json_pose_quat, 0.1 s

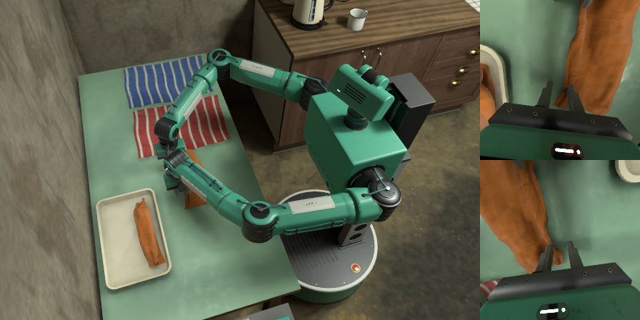R 659 -254 830, 0 2 -100, 100 -2 0, 30. L 653 -110 831, -1 -5 -100, -100 2 1, 30. Base. Camera 721 729 2139, -20 -56 -80, -95 31 2
{"right": {"position": [0.659, -0.254, 0.830], "rotation": [0.008, -0.714, -0.700, -0.006], "gripper": 0.030}, "left": {"position": [0.653, -0.110, 0.831], "rotation": [0.022, 0.700, -0.714, 0.014], "gripper": 0.030}, "base": [0.000, 0.000, 0.000]}

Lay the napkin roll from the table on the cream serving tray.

{"right": {"position": [0.655, -0.259, 0.850], "rotation": [0.008, -0.716, -0.698, -0.006], "gripper": 0.035}, "left": {"position": [0.649, -0.105, 0.852], "gripper": 0.034}}
